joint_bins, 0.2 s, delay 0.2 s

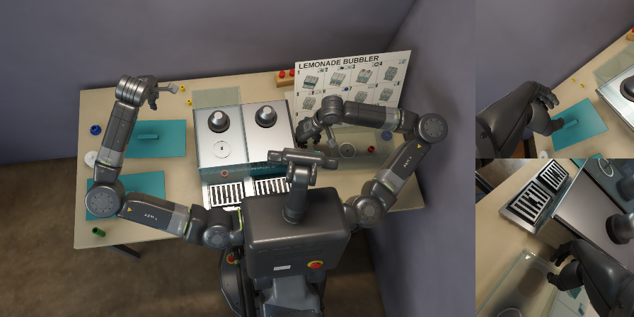R joints 120 51 -90 125 106 -79 -11, 393 -151 104, -2 -37 -93, 6 93 -37, 21, tips 15 34 124, 24 71 125, 6 69 125, -10 40 66, -22 39 60. L joints 152 66 -99 94 97 -93 25, 511 378 312, -9 0 -100, -100 4 9, 28, tips 15 -25 125, 21 -68 125, 4 -68 125, -12 -68 122, -28 -71 109. Torso joints 111. Base. Camera -116 192 1343, 36 -5 -93, -12 -99 1

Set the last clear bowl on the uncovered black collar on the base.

128 128 128 128 128 128 128 44 128 129 128 128 129 128 128 128 128 128 128 128 128 128 128 128 128 128 128 128 128 128 74 128 128 128 128 128 128 128 128 128 128 128 128 128 128 128 128 128 128 128
